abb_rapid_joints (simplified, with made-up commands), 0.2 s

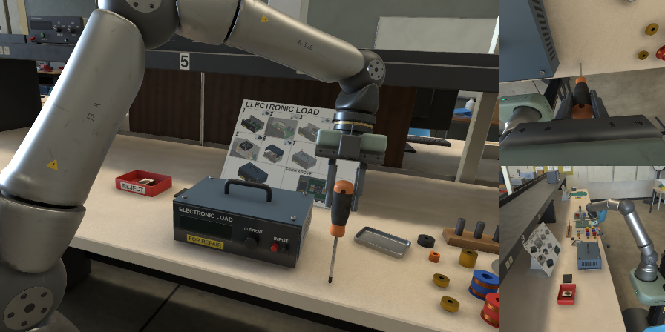R joints 20 24 -34 86 0 83 -51, 356 -367 166, -28 0 -96, -2 -100 1, 32. Torso joints 443. Base. Camera -194 -362 388, 91 28 -30, 31 -95 6
MoveAbsJ [19.6,24.2,-33.5,86.4,0.1,83.4,-50.7], v10, fine, tool0;
g_MoveTo 31.9;
Set_torso [443.0];
Set_base [0.0,0.0,0.0];

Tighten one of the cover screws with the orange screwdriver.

MoveAbsJ [21.2,20.4,-32.8,90.5,4.2,77.4,-52.7], v100, fine, tool0;
g_MoveTo 31.2;
Set_base [-0.1,0.0,0.0];
